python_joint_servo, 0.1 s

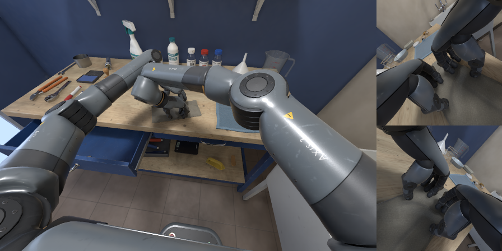R joints 102 0 -94 45 -105 93 -60, 577 133 171, 8 0 -100, 59 -80 5, 36, tips 17 20 124, 26 73 125, 6 74 125, -15 72 121. L joints 61 43 -44 67 104 -81 -60, 648 150 171, -6 -4 -100, -3 100 -4, 37, tips 16 -20 124, 26 -73 125, 6 -74 125, -15 -72 121. Torso joints 623. Camera 125 10 628, 65 9 -76, 14 -99 0
right.servo_j([1.777, -0.007, -1.649, 0.783, -1.837, 1.622, -1.055])
right.gripper.move(0.036)
right.move_thumb(0.017, 0.020, 0.124)
right.move_index(0.026, 0.073, 0.125)
right.move_middle(0.006, 0.074, 0.125)
right.move_ring(-0.015, 0.072, 0.121)
left.servo_j([1.072, 0.757, -0.776, 1.163, 1.817, -1.407, -1.041])
left.gripper.move(0.037)
left.move_thumb(0.016, -0.020, 0.124)
left.move_index(0.026, -0.073, 0.125)
left.move_middle(0.006, -0.074, 0.125)
left.move_ring(-0.015, -0.072, 0.121)
torso.move(0.623)

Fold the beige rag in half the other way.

right.servo_j([1.766, -0.029, -1.651, 0.736, -1.833, 1.631, -1.077])
right.gripper.move(0.033)
right.move_thumb(0.017, 0.024, 0.123)
right.move_index(0.026, 0.071, 0.124)
right.move_middle(0.006, 0.072, 0.124)
right.move_ring(-0.015, 0.068, 0.121)
left.servo_j([1.057, 0.762, -0.777, 1.183, 1.806, -1.376, -1.034])
left.gripper.move(0.019)
left.move_thumb(0.017, -0.034, 0.121)
left.move_index(0.025, -0.066, 0.124)
left.move_middle(0.006, -0.070, 0.124)
left.move_ring(-0.014, -0.068, 0.121)
